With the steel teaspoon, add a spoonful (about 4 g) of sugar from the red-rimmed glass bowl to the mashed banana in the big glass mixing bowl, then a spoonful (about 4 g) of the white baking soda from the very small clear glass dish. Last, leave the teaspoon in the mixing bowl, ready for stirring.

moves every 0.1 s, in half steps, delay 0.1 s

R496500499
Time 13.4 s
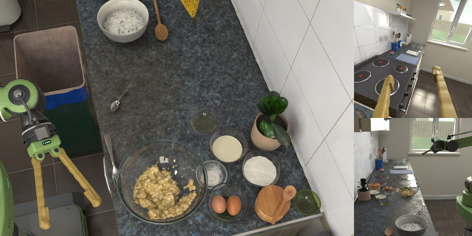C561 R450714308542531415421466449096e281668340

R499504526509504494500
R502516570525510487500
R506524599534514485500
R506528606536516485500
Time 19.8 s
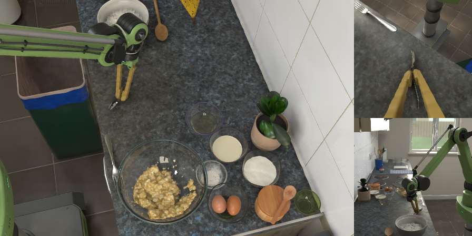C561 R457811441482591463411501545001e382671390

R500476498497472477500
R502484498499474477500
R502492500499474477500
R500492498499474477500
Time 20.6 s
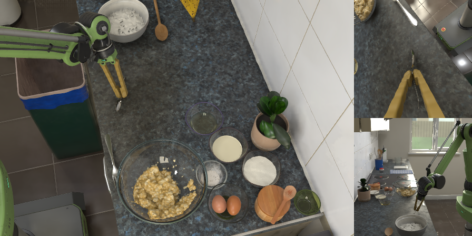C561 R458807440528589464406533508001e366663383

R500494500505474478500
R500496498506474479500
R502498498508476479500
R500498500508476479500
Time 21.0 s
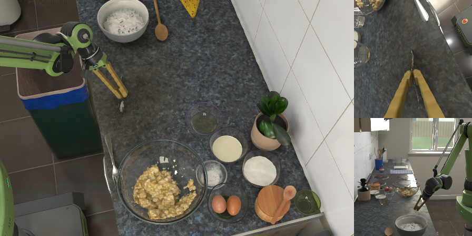C561 R459806440548584475413548492001e360661379

R500498500510476480500
R500500500512476480500
R500500498513476478500
R500502500513474478500
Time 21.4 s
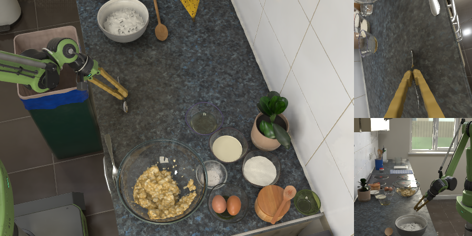C561 R459807440564577492424562481001e357659374

R500502500514474481500
R500502498516476483511
R498500498511486488500
hold
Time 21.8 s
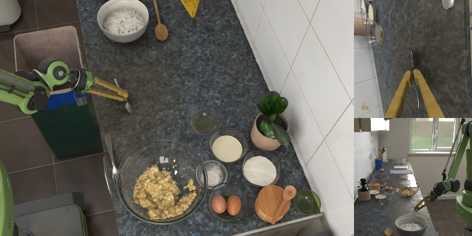C561 R460808440574567512437574476005e357659373

R498498502
R496496499498500502500
R486488497491502506500
R478480495483504513500
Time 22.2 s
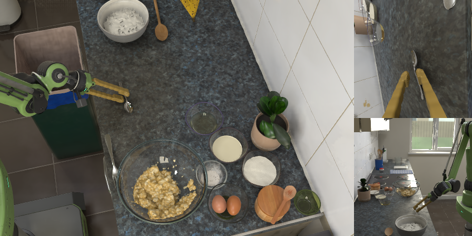C561 R460807440574567512437574475017e357659373

R480480496478506516500
R486488499476506515500
R491494502476506515500
R495494503476506515503
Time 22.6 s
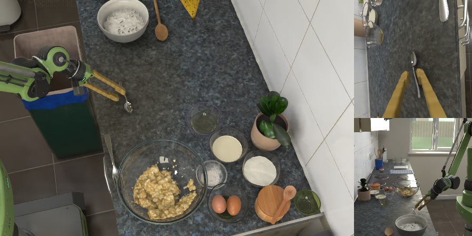C561 R456804439566575497428561466017e352657369

R497494505476506517500
R495496505476506517504
R494496507474506517500
R494496509474506519500
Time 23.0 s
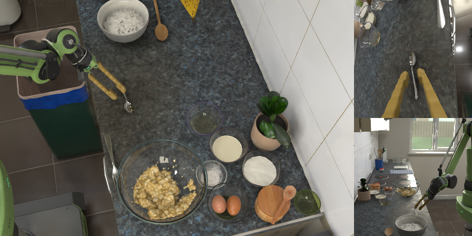C561 R456804440555581480420545460021e355658373

R496496511474508519500
R495496513472508519500
R495498515471506520500
R496498518471508520503
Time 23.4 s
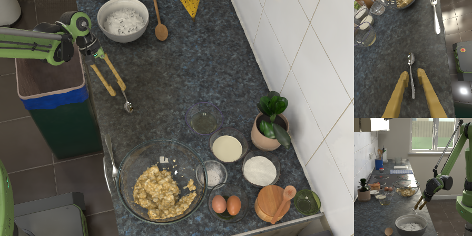C561 R455803443541582461413524457021e361662382

R499496516469508520500
R500496518471506520500
R498498510483504515500
R497498504
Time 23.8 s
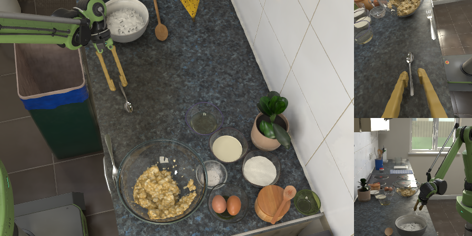C561 R455803446527577442409501459024e369668395

hold
hold
hold
hold
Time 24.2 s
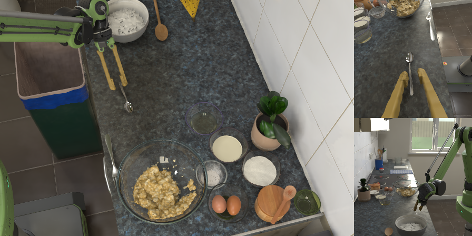C561 R455803447526577441409500459024e370669397

R512510490496512511497
R526524483494522521495
R526528481496518518500
R508520479498508508500
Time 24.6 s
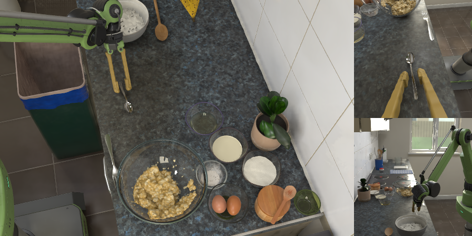C561 R459807444512577437406490469020e376672400

R500518480
R503518486
R498508491
hold
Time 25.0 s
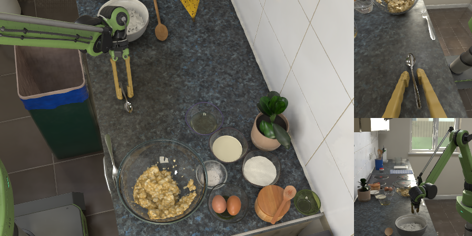C561 R460810441510577437405488471019e380675401

hold
R496502497500500500481
hold
hold
hold
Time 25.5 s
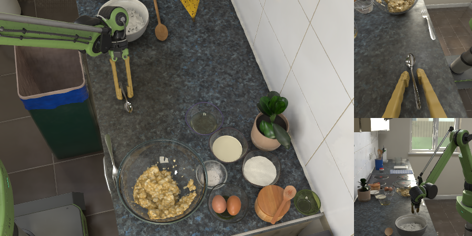C561 R460810441510577437405489470017e380674400

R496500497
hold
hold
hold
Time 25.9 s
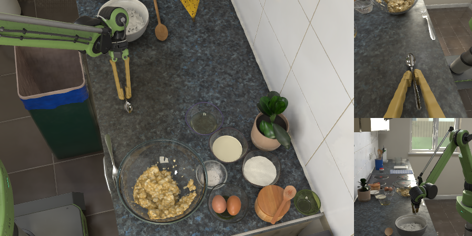C561 R460810440510577437405488470005e380674401

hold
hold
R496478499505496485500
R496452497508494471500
